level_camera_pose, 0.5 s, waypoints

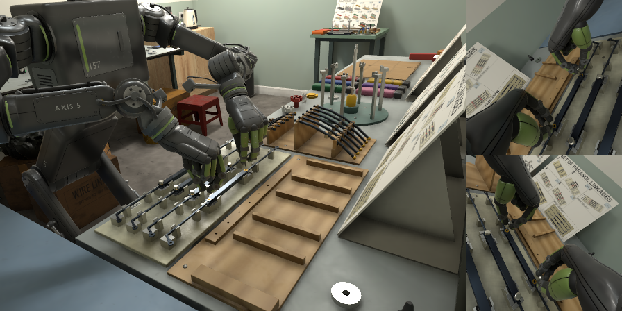R -76 359 627, 5 100 0, 100 -5 -7, 2, tips 15 39 124, 24 56 126, 6 55 125, -10 43 56, -22 42 51. L 7 359 751, 2 100 -5, -44 5 90, 3, tips 15 -37 124, 24 -54 126, 6 -56 125, -10 -42 57, -22 -41 52. Base. Camera 420, -2 43 90, 100 6 0
R481590407505600500600495493002t500500500i500500500m500500500r500500500l500500500 L502590438502600495456505590003t500500500i500500500m500500500r500500500l500500500 B500500500

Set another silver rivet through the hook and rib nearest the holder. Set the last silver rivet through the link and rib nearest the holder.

R481593407505600500600495493000t502511496i498494498m500495497l501499501 L502593438502600495455505589000t501493498i499504499m500504498r500499499l501501500
